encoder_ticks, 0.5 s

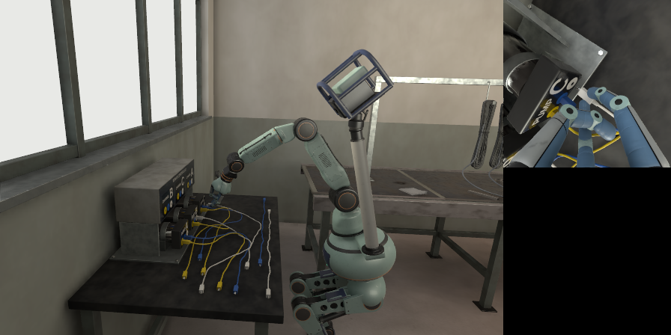R joints -4 14 96 -25 31 -161, 610 -12 59, 46 -17 -87, -89 -10 -45, 19, tips 0 29 102, 12 2 149, -12 2 149. Torso joints 45. Base. Camera 343 1421 599, 5 -97 -24, -100 -6 3
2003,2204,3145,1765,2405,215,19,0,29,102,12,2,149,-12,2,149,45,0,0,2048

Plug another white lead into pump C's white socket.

2006,2231,3096,1789,2427,181,4,0,29,102,-7,0,141,7,-2,139,45,0,0,2048
